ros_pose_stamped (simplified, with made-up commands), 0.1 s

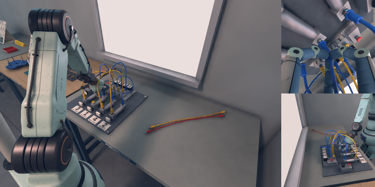R 474 321 88, 51 14 -85, 82 22 53, 3, tips 0 -7 131, 7 7 132, -8 7 133. Base. Camera -60 -370 693, 65 46 -60, 57 -82 -1
pose: {position: {x: 0.4735, y: 0.3208, z: 0.0878}, orientation: {x: 0.583, y: 0.764, z: 0.221, w: 0.168}}
gripper: {position: 0.0033}
thumb: {thumb_x: 0.0000, thumb_y: -0.0073, thumb_z: 0.1305}
index: {index_x: 0.0075, index_y: 0.0074, index_z: 0.1321}
middle: {middle_x: -0.0083, middle_y: 0.0073, middle_z: 0.1325}
base: {forward: 0.0000, left: 0.0000, turn_left: 0.000}

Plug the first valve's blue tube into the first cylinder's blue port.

pose: {position: {x: 0.4768, y: 0.3211, z: 0.0754}, orientation: {x: 0.583, y: 0.764, z: 0.219, w: 0.168}}
gripper: {position: 0.0000}
thumb: {thumb_x: 0.0000, thumb_y: -0.0034, thumb_z: 0.1270}
index: {index_x: -0.0040, index_y: -0.0022, index_z: 0.1236}
middle: {middle_x: 0.0032, middle_y: -0.0018, middle_z: 0.1239}
base: {forward: 0.0000, left: -0.0001, turn_left: 0.000}
